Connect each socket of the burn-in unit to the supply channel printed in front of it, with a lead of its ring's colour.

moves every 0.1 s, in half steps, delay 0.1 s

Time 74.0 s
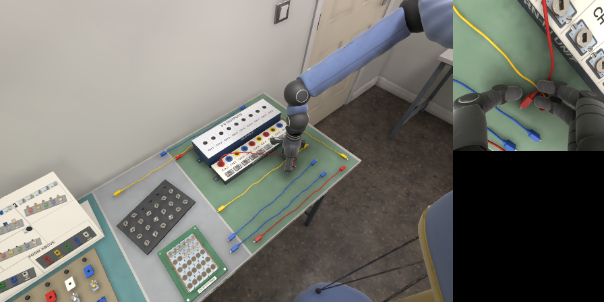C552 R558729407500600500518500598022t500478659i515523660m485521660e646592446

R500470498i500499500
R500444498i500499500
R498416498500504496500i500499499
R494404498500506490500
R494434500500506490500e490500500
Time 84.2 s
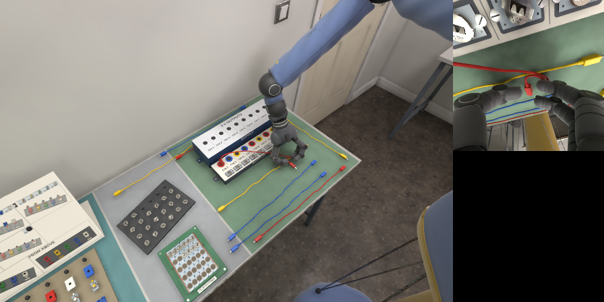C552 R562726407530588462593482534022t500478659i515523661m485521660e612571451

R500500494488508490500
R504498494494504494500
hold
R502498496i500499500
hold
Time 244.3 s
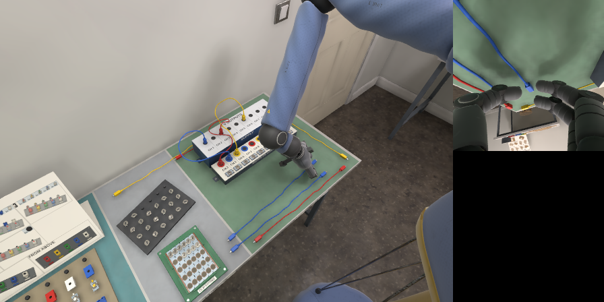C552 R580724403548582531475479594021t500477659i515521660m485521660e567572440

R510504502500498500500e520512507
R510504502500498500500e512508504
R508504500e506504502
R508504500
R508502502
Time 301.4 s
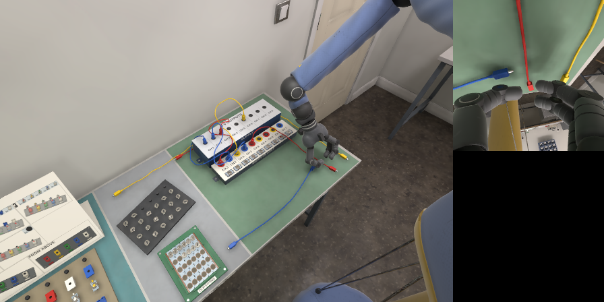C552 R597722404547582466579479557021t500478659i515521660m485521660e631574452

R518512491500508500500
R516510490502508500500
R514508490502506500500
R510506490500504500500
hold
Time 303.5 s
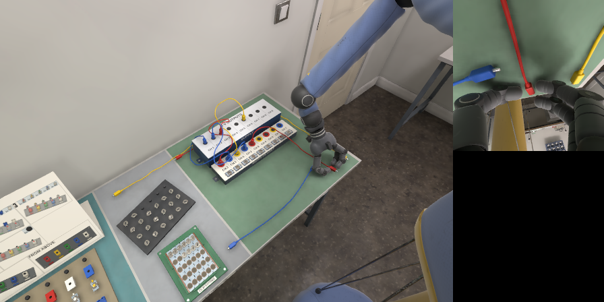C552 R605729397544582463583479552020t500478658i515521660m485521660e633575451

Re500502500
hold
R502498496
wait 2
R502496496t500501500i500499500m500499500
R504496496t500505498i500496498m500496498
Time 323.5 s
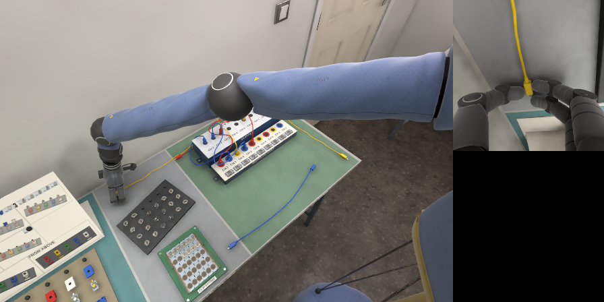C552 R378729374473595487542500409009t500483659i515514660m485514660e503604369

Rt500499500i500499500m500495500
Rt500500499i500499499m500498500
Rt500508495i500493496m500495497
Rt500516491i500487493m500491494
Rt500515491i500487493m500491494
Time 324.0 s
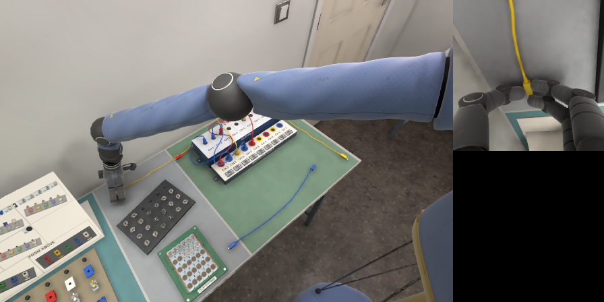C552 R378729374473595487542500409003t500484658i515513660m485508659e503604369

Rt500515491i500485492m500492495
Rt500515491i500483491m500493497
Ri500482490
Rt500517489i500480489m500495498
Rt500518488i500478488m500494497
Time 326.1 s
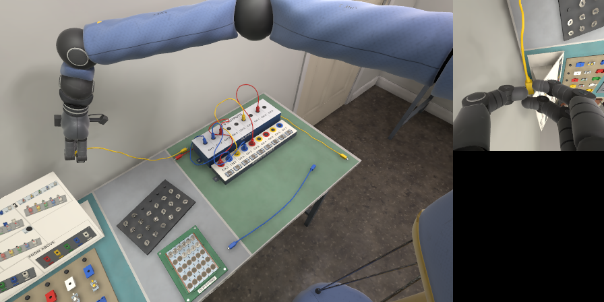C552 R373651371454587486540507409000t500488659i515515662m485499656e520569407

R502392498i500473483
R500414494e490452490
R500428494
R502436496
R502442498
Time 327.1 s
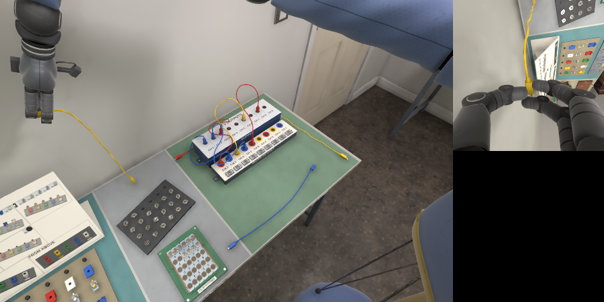C552 R373610371451586485540507409000t500487659i515515662m485499656e521549408

R504430500494510498500
R510426504488520496500
R516428508484528494500e506464498
R528434509476534495500e516462512
R544442511470540493500t500520486i500472482e533468527
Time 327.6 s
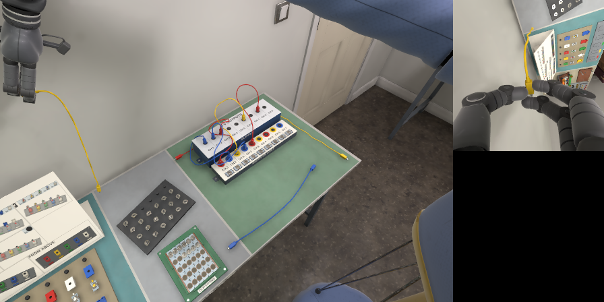C552 R375593372451586484527498404000t500487659i515515662m485499656e522540407

R564454510464546491500e549486545
R580462508460550489500e564494556
R598482505456552487500e582512570
R610496501452554485500e590540575
R626508498447554478500e594556573
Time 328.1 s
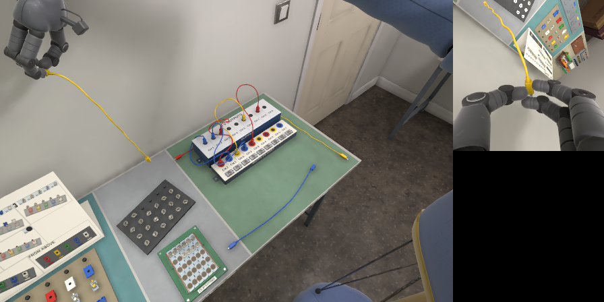C552 R393582375449583477482464409000t500487660i515514662m485499656e539536422

R642516496443556468500e598554567
R652522492439556456500e594552557
R660524487438554446500e594546551
R666526487440554440500e595546545
R672530485444554436500e601544539
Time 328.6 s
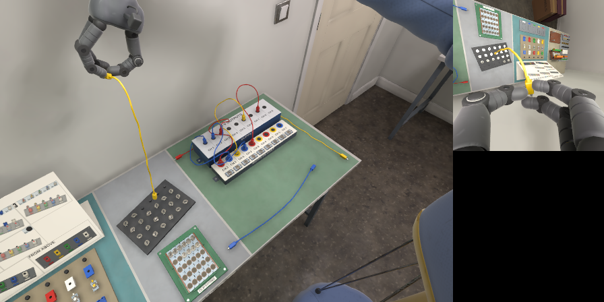C552 R432587374458581459427443462000t500487660i515514662m485499656e567549440

R674540485454552433500e605536539
R676548487466550433500e605528529
R670548483474546437500t500520487i500472481e605522527
R659544475480544443500e605516517
R637536470484540448500e588514513
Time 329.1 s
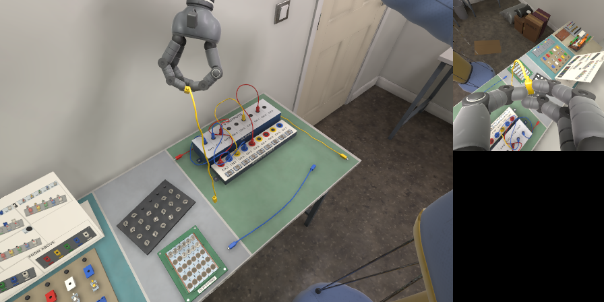C552 R479599371480580444403492523000t500487660i515514662m485499656e597558450

R613528467489536454500e574508508
R583540466491532462500e558508504
R559558470493526470500e544512503
R535574479495518480500
R522588487498510488500
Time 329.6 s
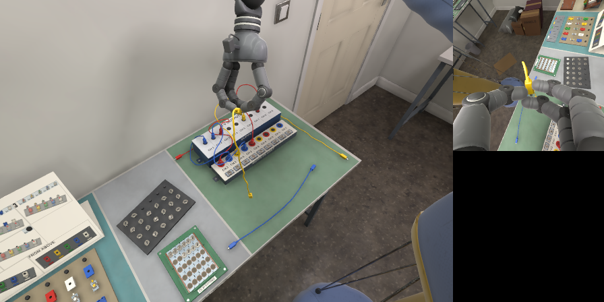C552 R507611363490580440421530553000t500487660i515514662m485499656e616560452

R528608505498504494500
R541624523
R561630540498500502500
R573626550e586492496
R574614556514500500500
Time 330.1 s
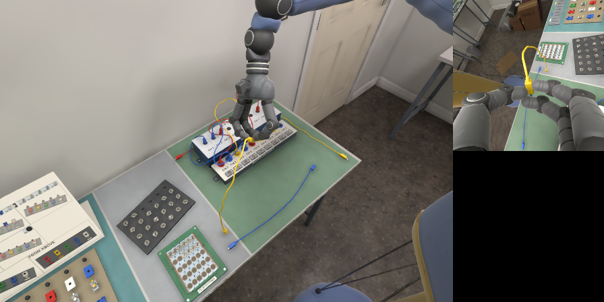C552 R517643367492579439425536556000t500487660i515514662m485499656e628565453

R564600556532498495500
R557596546542498493500
R551590537546498491500
R549588527548498489500
R549590523548498489500
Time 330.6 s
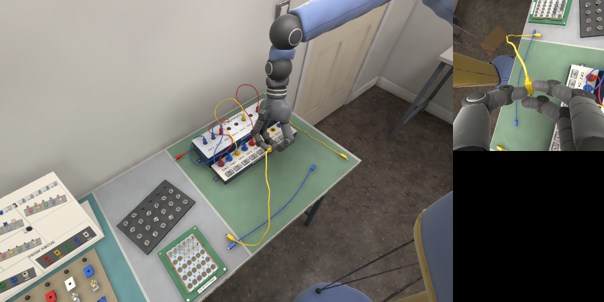C552 R534672382497592461426524563000t500487660i515514662m485499656e634565452

R553592520548498487500
R557592522546498487500
R567590532544498485500
R579586544540498485500
R594578557534498485500
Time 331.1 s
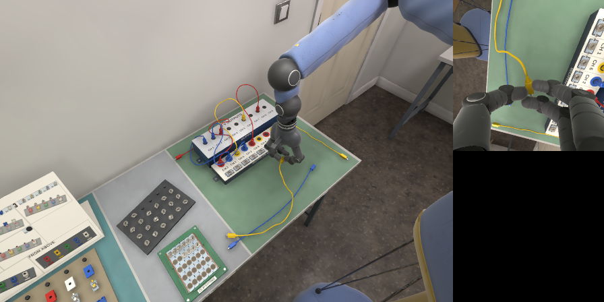C552 R550699391510600501427507568000t500487660i515514662m485499656e620576452

R604566569528500487500
R606554575520500491500
R604542573512500494500
R590536563
R572534552t500519488i500472480m500492494
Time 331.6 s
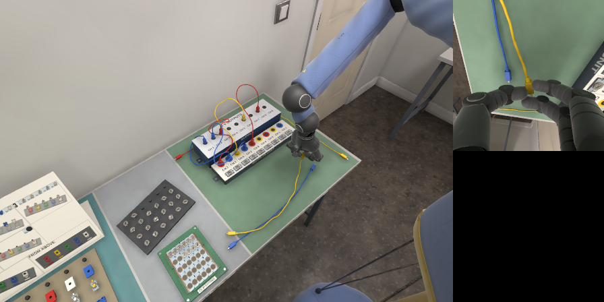C552 R578718410520595522427500568000t500487660i515514662m485499656e629577451

R547532535
R525530519
R512520506
hold
hold
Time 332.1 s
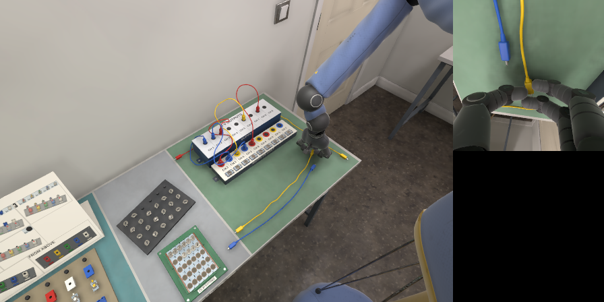C552 R589727420521595522427500568000t500487660i515514662m485498656e637574451

R502496498
hold
R498500498
R496504500500498500500
R496506500
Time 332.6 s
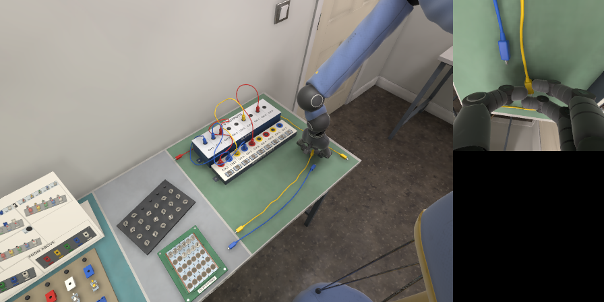C552 R589727420520595522427500568000t500487660i515514662m485498656e637574451

R500508498
R502508496
R502506496
R502496498
R500496498
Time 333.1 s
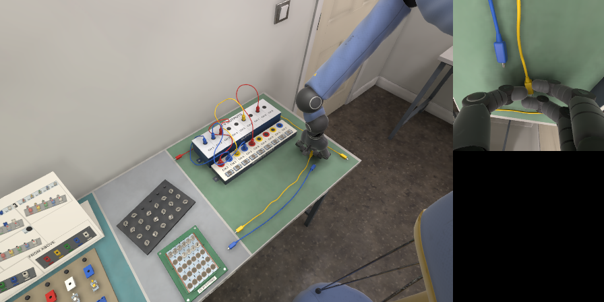C552 R589729420520595523426500568000t500487660i515514662m485498656e636575451

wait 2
Ri500471479
hold
Rt500514492i500479487m500494496
Rt500504498i500493497m500498499
Rt500499500i500501500m500501500
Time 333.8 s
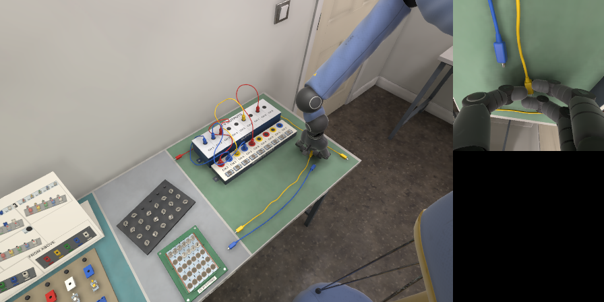C552 R589729420520595522426500568000t500487660i515514662m485498656e636575451

Rt500498500i500502500m500502500
Rt500496500i500504500m500504500
Rt500495500i500505500m500506500
Rt500489499i500510499m500518502
Rt500493499i500507499m500518503
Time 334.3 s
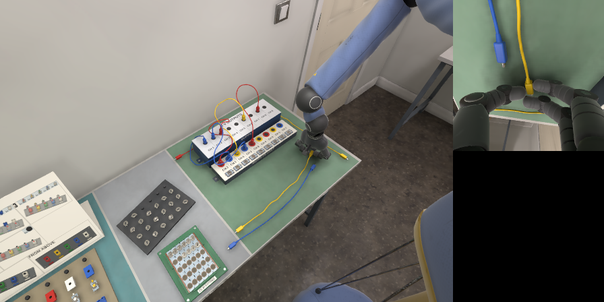C552 R589729420520595522426500568004t500483660i515517662m485502657e636575451

Rt500497499i500504499
Ri500498499m500507502
Rt500501499i500497499
hold
hold
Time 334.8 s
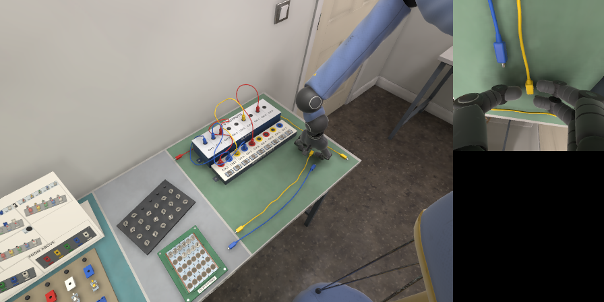C552 R589729420520595522426500568021t500477659i515522661m485520660e636575451

Rm500501500
R502496496
hold
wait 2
R500494498500498500500
R496488494498486496500
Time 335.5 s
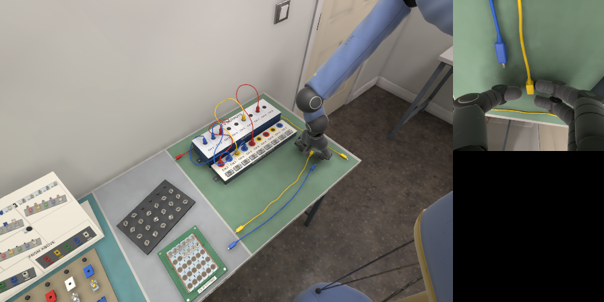C552 R589729420520595523426500568021t500477658i515521660m485521660e636575451

R492482492496468490500
R490484492492446484500
R490490494487430480500
R490494494485420476500
R492494494485416472500
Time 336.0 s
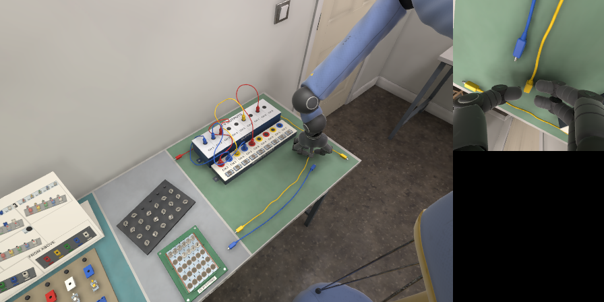C552 R586726419522594525405515527021t500477658i515521660m485521660e634576451

R492494494485416472500
R492496492483416472500
R492496492483416470500e470514499
R492496492483416468500e466516499
R492496490481416469500e472516499
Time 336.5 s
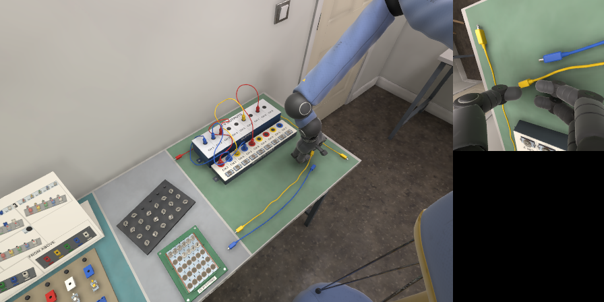C552 R584725418525592529423537448021t500477658i515521660m485521660e627581451

R496498490481416469500e476514499
R496498490481416469500
R496496490479418467500
R498496488479418465500
R498498488479418467500
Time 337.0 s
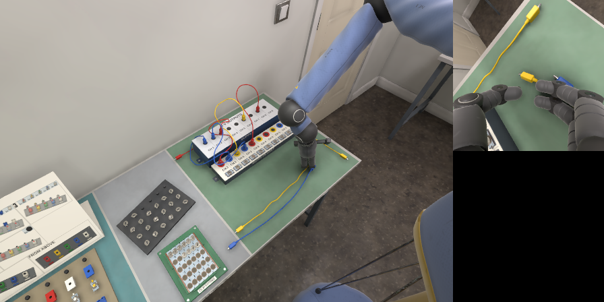C552 R582725416529590533498535406021t500477658i515521660m485521660e619585450

R500498490479422467500e466504497
R502496490479424465500e452494497
R500496490477422465500e448488496
R502496490477420463500e452488497
R502494490475422463500e454488495
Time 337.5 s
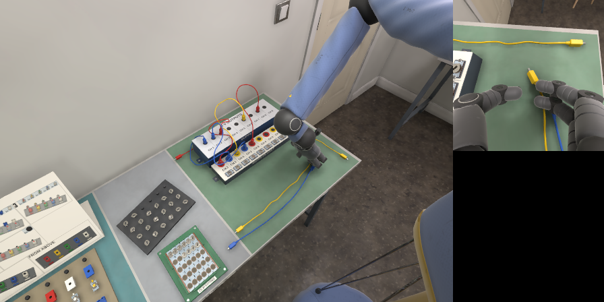C552 R582725414532587537572504430021t500477658i515521660m485521660e608586449

R504494490475422461500e454488495
R504494494475422461500e456490493
R504494494475422459500e456492493
R504494494473424459500e460490493
R502494494473424459500e462490493
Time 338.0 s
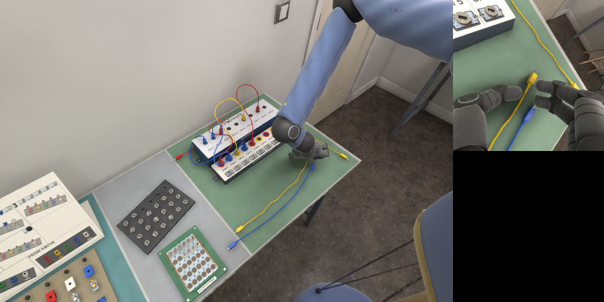C552 R583724412535584541592461501021t500477658i515521660m485521660e595583448

R502492496473424457500e460492491
R502492496471424457500e460490489
R500492496471426457500e464490491
R500492498471428455500e464492491
R500492498471428455500e466492491
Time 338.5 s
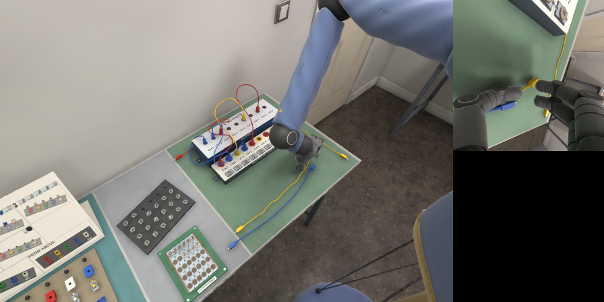C552 R583723412537581545544442568021t500477658i515521660m485521660e583580445

R498492498471428455500e466492491
R498492498471432455500e468492491
R496494498473436459500e468494489
R496494498475446465500
R496496496479456469500e476496491
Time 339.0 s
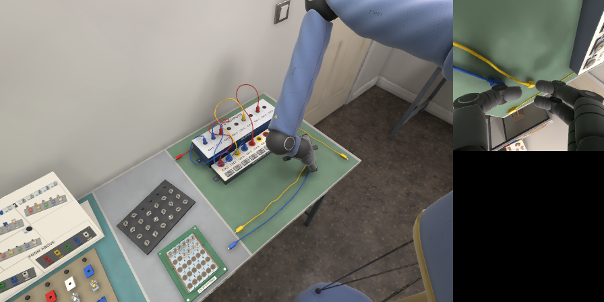C552 R582722412540578549469461587021t500477658i515521660m485521660e572579441

R496498494487470478500
R492500492492482488500
R496500496496492494500
hold
R502498498
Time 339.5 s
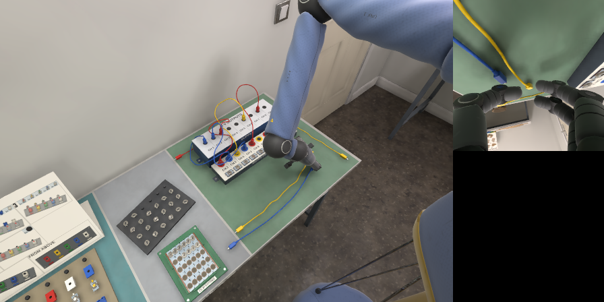C552 R580722412541577549447476581021t500477658i515521660m485521660e566579439

R502498496500500500500
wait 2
R508500504496500504500
R514504510492500508500
R518506513488500512500
R516508514486500512500
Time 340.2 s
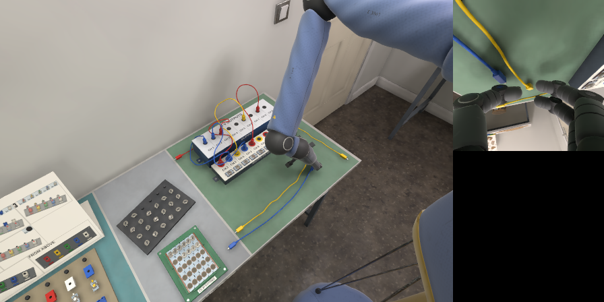C552 R582723413539579547448477582021t500477658i515521660m485521660e572577442

R514506510490500508500
R510504504496500504500
R504502500498500502500
R500498498
hold
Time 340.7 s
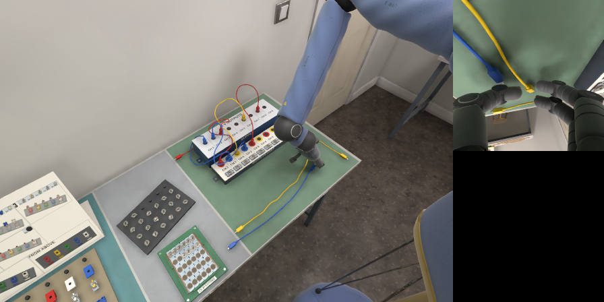C552 R584725415534584541449480583021t500477658i515521660m485521660e586575447

hold
R504498498
R506500500
R508502502
R508504502
